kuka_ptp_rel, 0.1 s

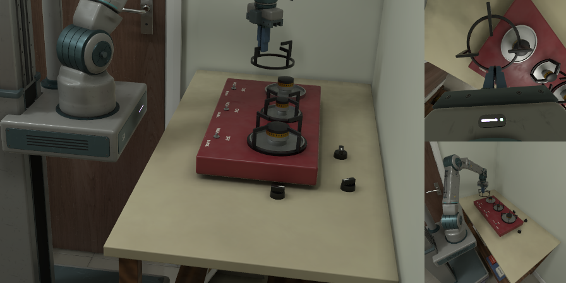R joints -61 34 -33 91 20 61 -21, 489 338 1006, 1 0 -100, 69 -72 1, 4. Torso joints 521. Base. Camera 597 -1652 1627, -11 90 -42, 99 14 3

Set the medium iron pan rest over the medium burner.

PTP_REL {A1 1.29, A2 0.40, A3 -1.19, A4 0.16, A5 0.89, A6 -0.07, A7 -2.99}
GRIP(0.3)
